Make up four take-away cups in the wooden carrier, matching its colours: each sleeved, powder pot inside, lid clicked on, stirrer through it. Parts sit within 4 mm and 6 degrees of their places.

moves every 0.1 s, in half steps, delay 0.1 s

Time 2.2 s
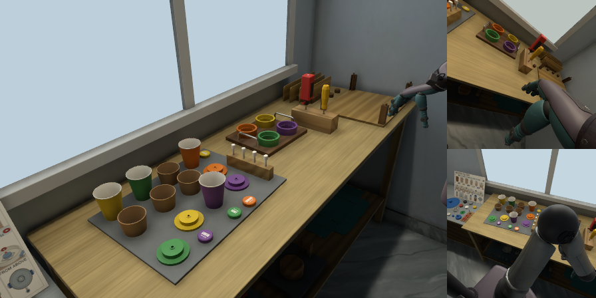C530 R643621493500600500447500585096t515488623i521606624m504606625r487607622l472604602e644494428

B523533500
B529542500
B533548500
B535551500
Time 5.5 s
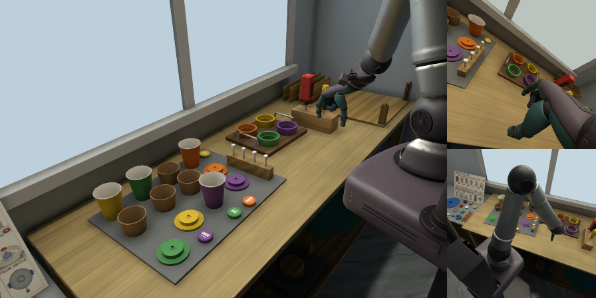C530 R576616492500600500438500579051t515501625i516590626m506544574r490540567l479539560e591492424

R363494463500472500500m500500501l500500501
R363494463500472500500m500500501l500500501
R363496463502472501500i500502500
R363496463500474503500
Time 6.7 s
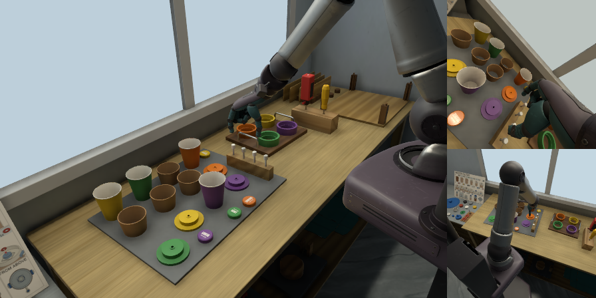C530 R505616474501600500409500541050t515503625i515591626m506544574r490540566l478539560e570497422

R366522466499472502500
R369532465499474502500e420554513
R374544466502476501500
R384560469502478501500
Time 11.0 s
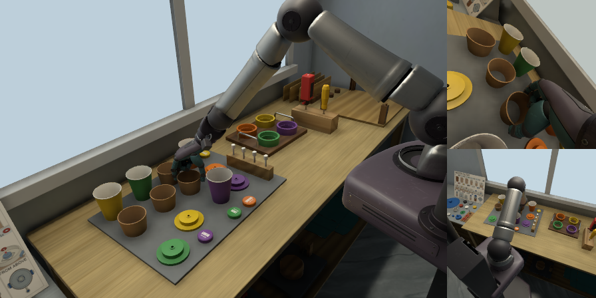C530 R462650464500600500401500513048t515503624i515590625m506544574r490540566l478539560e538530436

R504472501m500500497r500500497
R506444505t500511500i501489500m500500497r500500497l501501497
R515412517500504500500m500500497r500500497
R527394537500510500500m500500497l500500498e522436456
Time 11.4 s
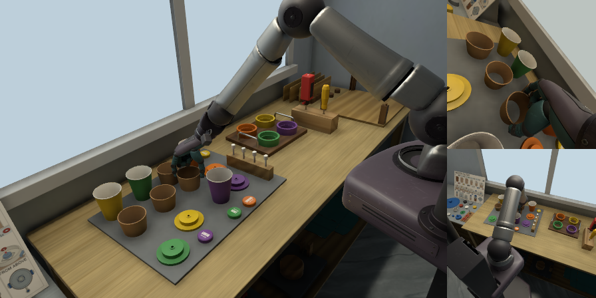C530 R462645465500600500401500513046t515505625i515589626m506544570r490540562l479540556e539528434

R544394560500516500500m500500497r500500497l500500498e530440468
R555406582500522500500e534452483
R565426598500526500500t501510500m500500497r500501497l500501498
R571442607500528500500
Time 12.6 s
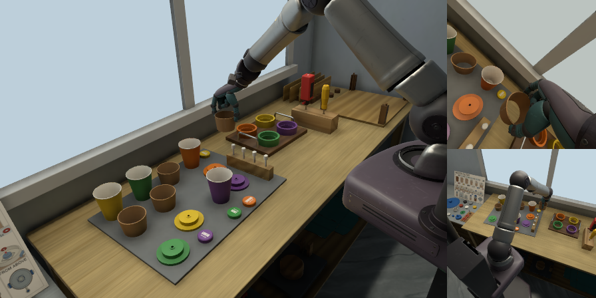C530 R494619515500600500416500555047t515505624i515588625m506545563r490542556l478542551e550517436

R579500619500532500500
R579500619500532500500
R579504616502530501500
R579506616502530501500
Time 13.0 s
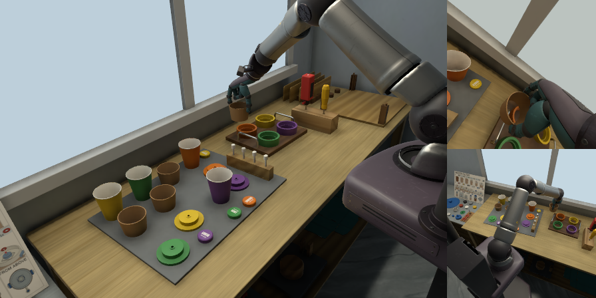C530 R508619536500600499428501569047t515505624i515588625m506545563r490542556l478542551e551524444

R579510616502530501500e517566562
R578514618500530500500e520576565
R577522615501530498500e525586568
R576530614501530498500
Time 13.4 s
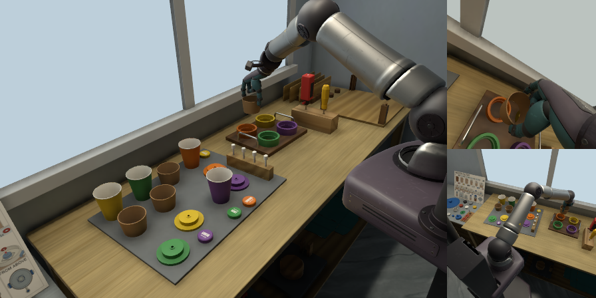C530 R521621556500600499441500581047t515505624i515588625m506545563r490542556l478542551e553534454

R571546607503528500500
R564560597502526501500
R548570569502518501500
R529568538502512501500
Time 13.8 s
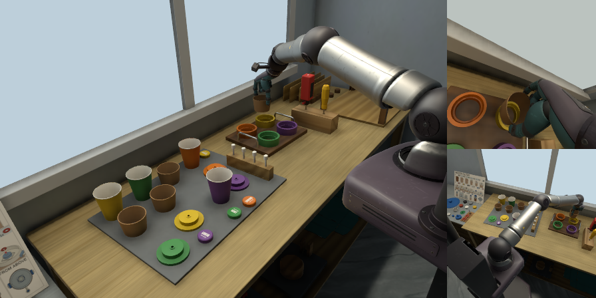C530 R532630575500600499455501590047t515505624i515588625m506545563r490542556l478542551e559552466

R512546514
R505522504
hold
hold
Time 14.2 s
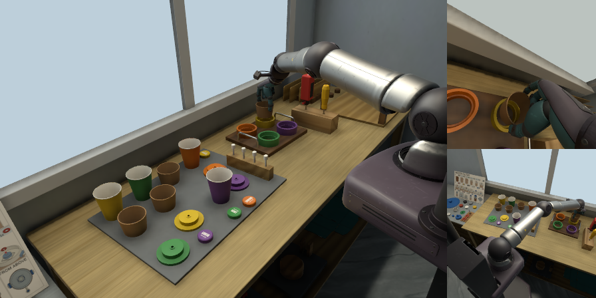C530 R535637578500600500459500591047t515505624i515588625m506545563r490542556l478542551e562563470

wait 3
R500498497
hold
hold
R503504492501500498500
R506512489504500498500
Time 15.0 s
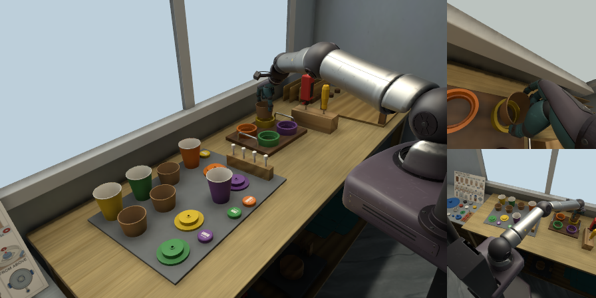C530 R535638578500600500459500591047t515505624i515588625m506545563r490542556l478542551e562563470

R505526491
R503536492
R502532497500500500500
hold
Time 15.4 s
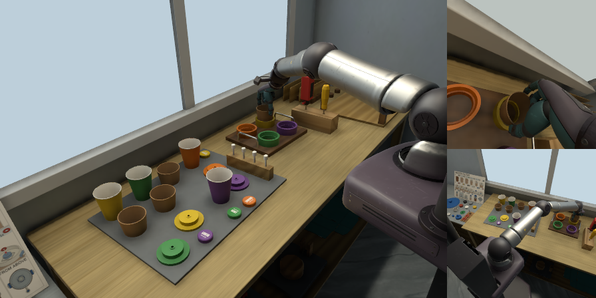C530 R535642577501600502459499591047t515505624i515588625m506545563r490542556l478542551e561563469

hold
hold
Rt502508500i500492500
R501500498t501503500i500497500
Rt500499500i500501500
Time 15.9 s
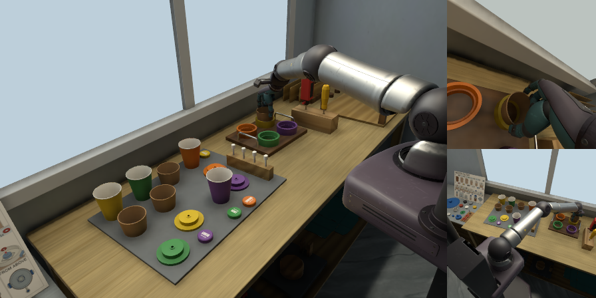C530 R535644577501600501459499591047t515505624i515588625m506545563r490542556l478542551e561565469

Rt499497500i500503500
Rt499495500i500505500
R501494496t499491500i500509500m500499505r500500503l501498502
R499472494t500494500i500507500m500498507r500499504l500499503
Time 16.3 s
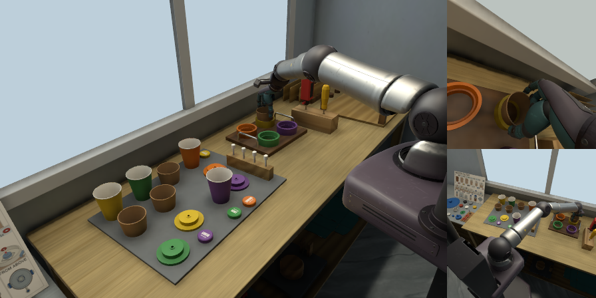C530 R535644577501600501459499591052t515501624i515592625m506545563r490542556l478542551e561565469

R493450489500498500500i500503500m500498508r500498508l501498505
R474434469500494500500m500500506l500499503
R451434443500490500500m500501504e461420462
R428444420500488500500m500501503r500500502l500500502e451412449
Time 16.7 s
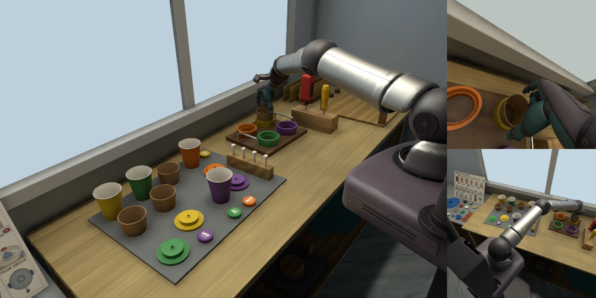C530 R534638576501600502458499591060t515495624i515598625m506543571r490540563l479540556e559560467

R417456408500486500500r500500502
R411472404498484499500
R411480404498484499500l500500502
R410486401497484500500
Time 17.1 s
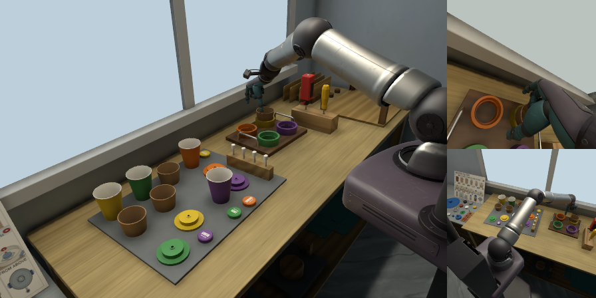C530 R520630562500600502451499587060t515496624i515598625m506544574r490540566l478540558e551545458

R412488402499484502500e462458442
R412492402499484502500e465464444
R411494404500484500500e467470445
R409496402498484499500e465478444
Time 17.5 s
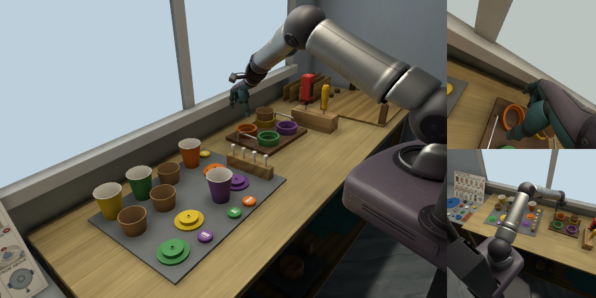C530 R505628545500600501443499582060t515496624i515598625m506544574r490540566l478539559e544537447

R409496402498484499500e467482445
R410498401500484500500
R412498402499484502500
R412498402499484502500
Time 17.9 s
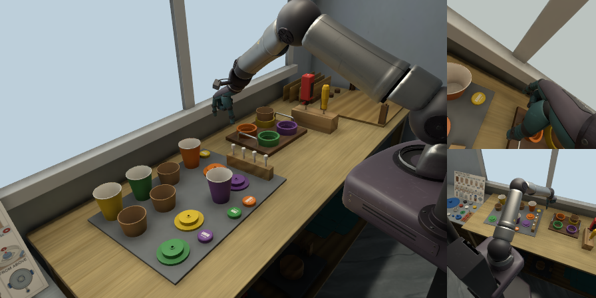C530 R489628528501600501435500576060t515496624i515598625m506544574r490540566l478539559e538533437

R412500405499486502500
R411502404500486500500e467506445
R411506404500484500500
R412508402500484500500
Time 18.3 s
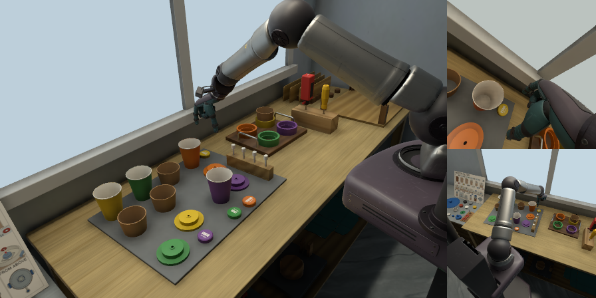C530 R473628512500600501429499570060t515496624i515598625m506544574r490540566l478539559e532532427

R412510402499484502500
R411514404499484502500
R414522406499484502500e468534457
R418536410500486500500e469542462
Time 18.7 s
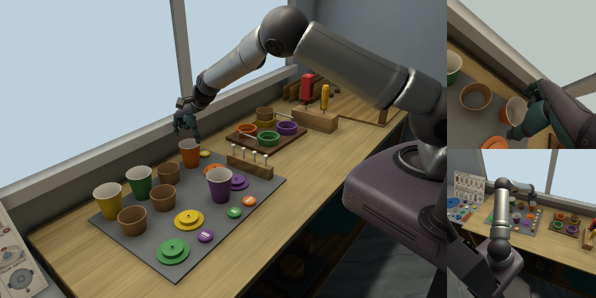C530 R457630495500600500422499563060t515496624i515598625m506544574r490540566l478539559e527535418

R425546418500486500500
R444554438
R467554461500494500500
R486538482
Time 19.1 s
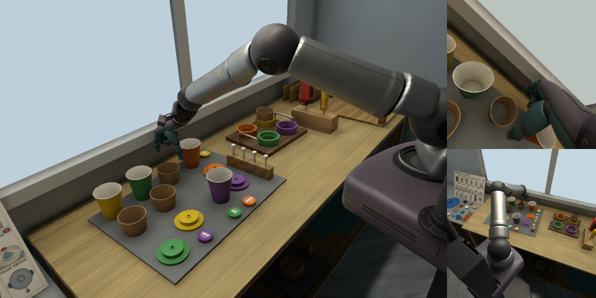C530 R443637481500600500417500556060t515496624i515598625m506544574r490540566l478539559e522542412

hold
hold
R503498500
hold
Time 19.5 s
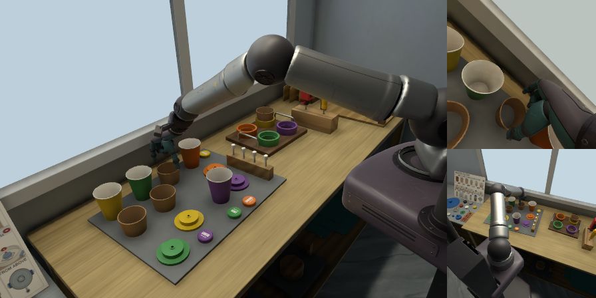C530 R441642479500600500417500555060t515496624i515598625m506544574r490540566l478539559e520546412

hold
hold
hold
R504498501
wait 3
R507514498t500505500i500495500
R511532496
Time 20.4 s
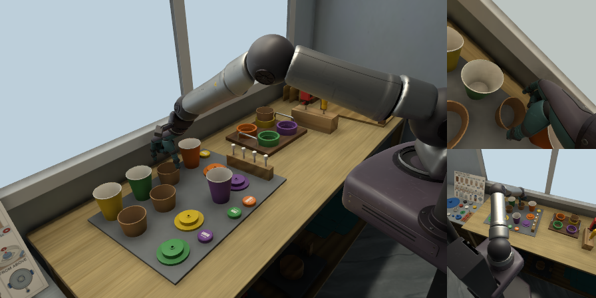C530 R442642479500600500417500555060t515496624i515598625m506544574r490540566l478539559e520546412

R511542496t500505500i500495500
R507538498499500502500t500504500i500495500
R506524499t500505500i500495500
Ri500495500
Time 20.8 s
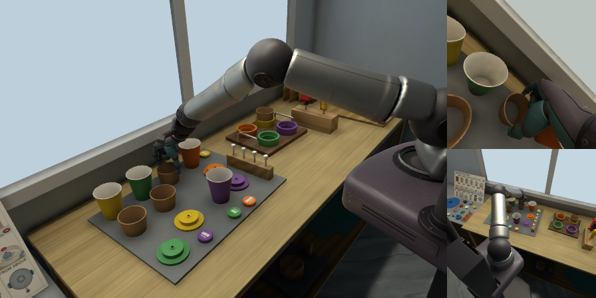C530 R443648478500600500417500555051t515501624i515592625m506544574r490540566l478539559e520548413

Rt500502500i500497500
Rt500506501i500493501m500500498r500500498l501500499
Rt500510501i500490501m500500497r500500497l501500497
Rm500500497
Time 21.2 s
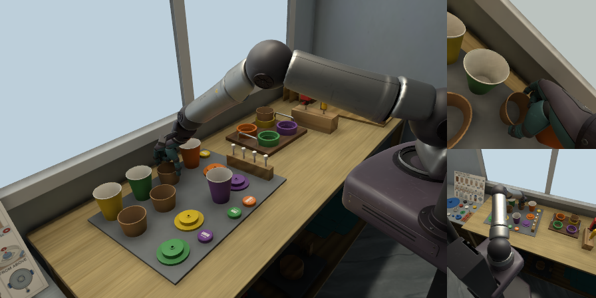C530 R443650479500600500417500555048t515503625i515590625m506544573r490540565l479539559e520549414

Rt501510500i501489500m500500497r500500497
R503494500t500510500m500500497r500500497l501500498
R503474500m500500497l501501498
R503444500m500500497r500500497l500501498
R503408500e512450484
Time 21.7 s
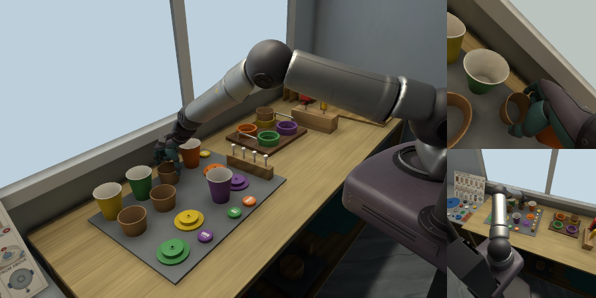C530 R443649479500600500417500555047t515504625i515588626m506544569r491540561l479540555e520548414

R506382505t501510500m500500497r500500497l500500498e518438481
R519372518500502500500e524434486
R535376536500506500500i500491500m500500497r499501498l500501498e526436493
R555396556500510500500e531444509
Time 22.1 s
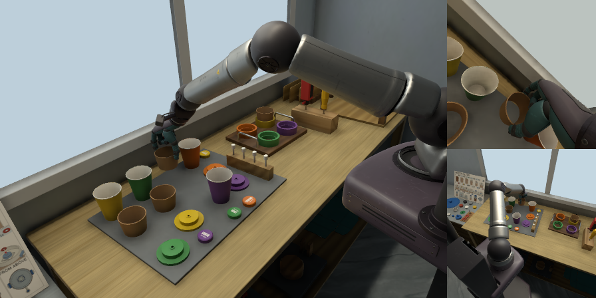C530 R443632479499600500417499555047t515504625i515588626m506544565r491540558l479540553e523538411

R573418576500512500500
R584444590498512499500m500501499r500501499l500501499
R591462595498514499500
R593478599500516500500
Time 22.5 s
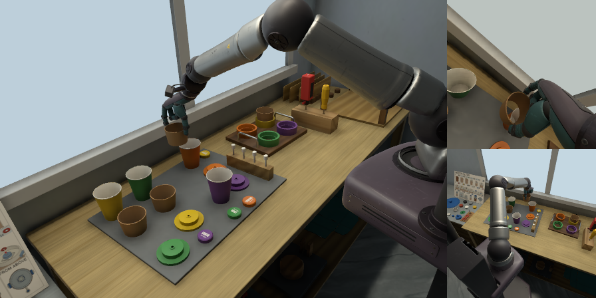C530 R454616491499600500420500561047t515504625i515589625m506544563r490541557l478542552e529529414

R595488599500516500500i501490500r500502499e528488555
R597496600500516500500e528494561
R596498601500514500500e530500562
R596500601500514500500e528506561
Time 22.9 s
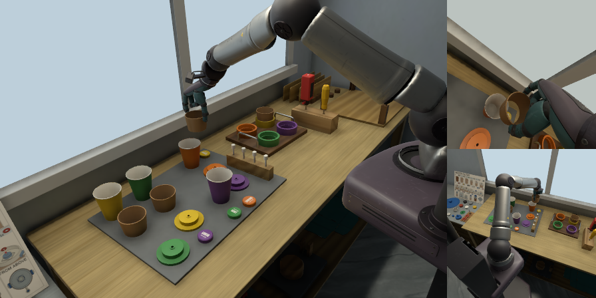C530 R470614508500600499426500568047t515504625i515589625m506545563r490543556l478542551e534526422

R596502601500516500500e527512562
R596506601500516500500
R597510600501516498500
R595516599501516498500
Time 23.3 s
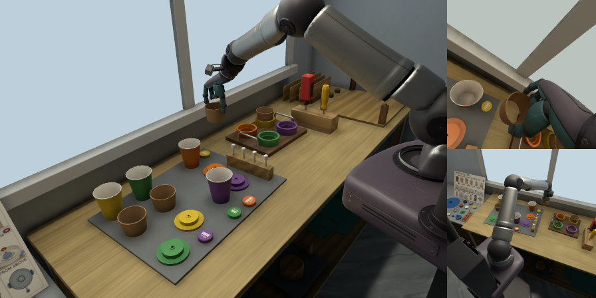C530 R486614526500600499433500574047t515504625i515589625m506545563r490543556l478542551e538527433

R595520599502516501500
R593530599502514501500e536542574
R591542595502514501500e537550575
R577564579500512500500e532560569
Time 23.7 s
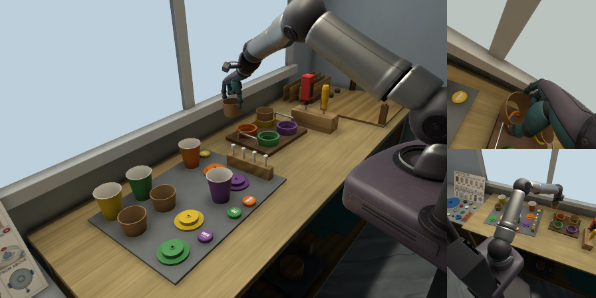C530 R502618543500600500440500580047t515504625i515589625m506545563r490543556l478542551e543533444

R561584561500510500500
R537588537
R519578518502504501500
R508548503
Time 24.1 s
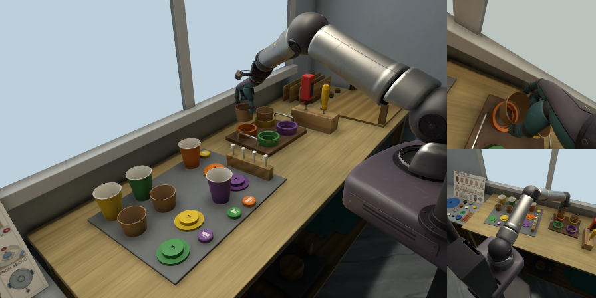C530 R513631555500600499445501583047t515504625i515589625m506545563r490543556l478542551e548543455

hold
hold
R501500498
hold
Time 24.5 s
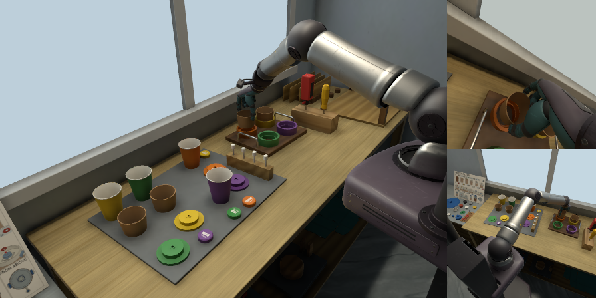C530 R513637556500600500446500584047t515504625i515589625m506545563r490543556l478542551e548547456

R501500498
R504504498
R504510498501500498500
R504520498
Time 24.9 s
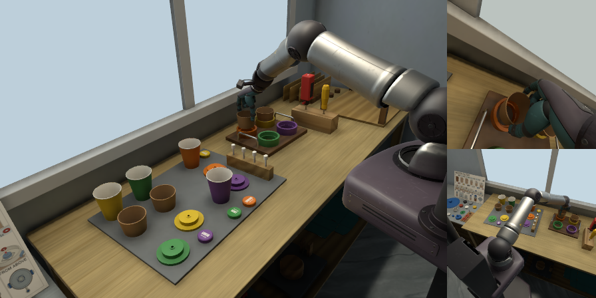C530 R513638556500600500446500584047t515504625i515589625m506545563r490543556l478542551e548547456

R502526497
R501530498
R501528498
R501520498
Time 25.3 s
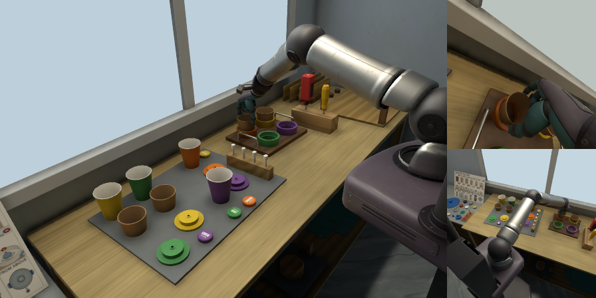C530 R513642556500600500446500584047t515504625i515589625m506545563r490543556l478542551e548549457

hold
hold
Rt501508500i500493500
R501506498t500503500i500498500
Rt500499500i500501500
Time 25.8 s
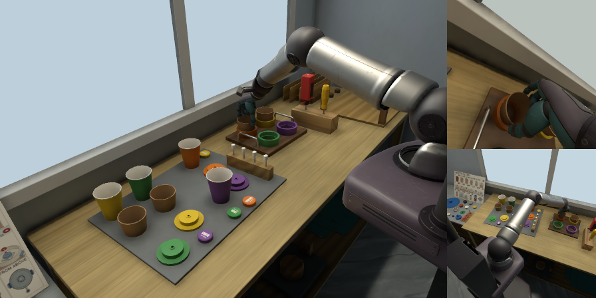C530 R513644556500600501446500584048t515504624i515588625m506545563r490543556l478542551e547551458

Rt500497500i500503500
Rt500495500i500505500
R504492498t500491500i500509500m500499505r500498504l501498503
R502470497t500494500i500507500m500498507l500499503
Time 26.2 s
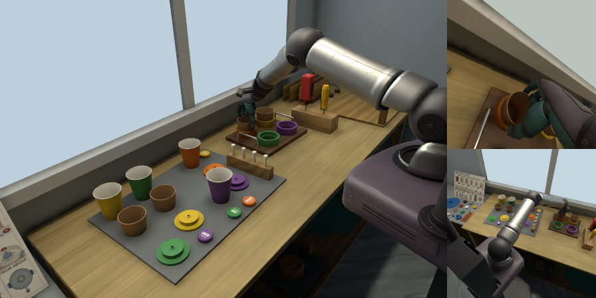C530 R513645556500600500446500584054t515500624i515593625m506545563r490543556l478542551e547551458

R498444493500498500500m500499509r500498507l500499504
R486418473500494500500m500500506l500499502e496442473
R471408449500490500500m500501504r500500504l501497504e492424458
R454414423500486500500r500500502l501498503e486416443
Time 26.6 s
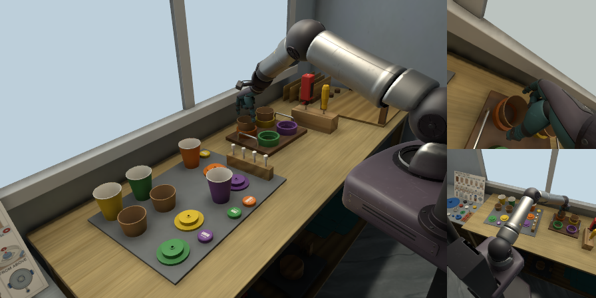C530 R512636553500600500444500583061t515495624i515598625m506543572r490540563l478540555e547546455

R441432404500484500500r500500502l500500504e481424434
R434452394500482500500m500500501r500500502l500500502e479432433
R430464388498480499500l500500501e481442434
R430474386498480499500
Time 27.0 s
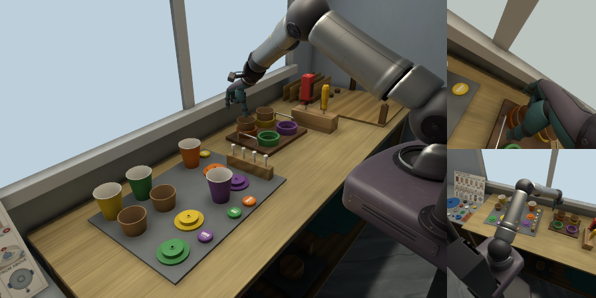C530 R502624537500600501436499577061t515495624i515598625m506544574r490540565l479539559e545532445

R430480383497480500500
R430486383499480502500
R430490383500480500500
R430494383500478500500e488474444
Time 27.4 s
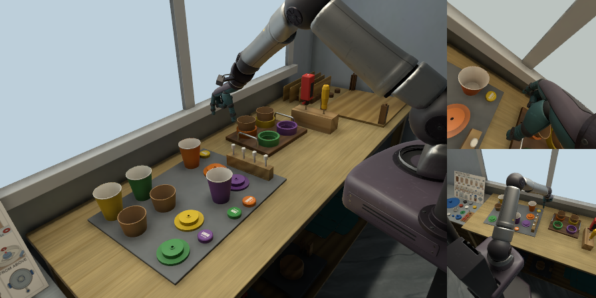C530 R489621518500600501428500569061t515495624i515598625m506544574r490541566l479539559e542523433

R430496383500478500500e488478447
R428496384499480502500e489482450
R428498384498480499500e485488448
R427498383498480499500e483492448
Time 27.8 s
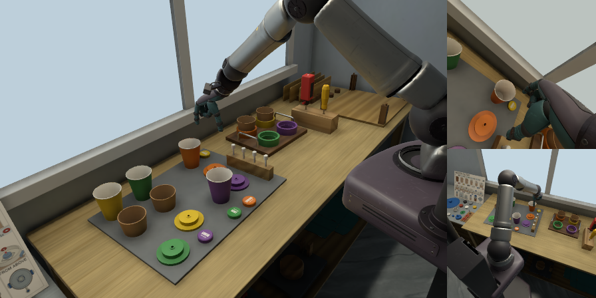C530 R476621498500600501420500560061t515495624i515598625m506544574r490541566l479539559e540519424

R430498383500478500500e481496447
R430498383499478502500e481498444
R430498383499480502500e479502445
R428498384500480500500e479506445
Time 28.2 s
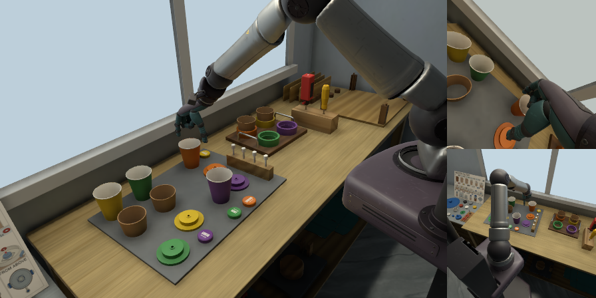C530 R464621478500600500413500549061t515495624i515598625m506544574r490541566l479539559e537517414

R428498384500480500500
R428500384500480500500
R430500383500480500500
R430502383500480500500
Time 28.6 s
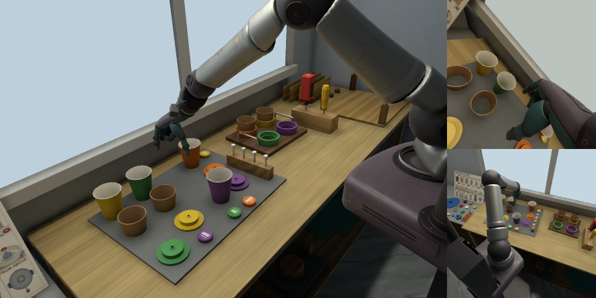C530 R451621458500600500408500538061t515495624i515598625m506544574r490541566l479539559e534518404

R430502383499478502500e477524451
R430506383499478502500e478528454
R430510386499480502500e475534454
R430516386500480500500e470542454
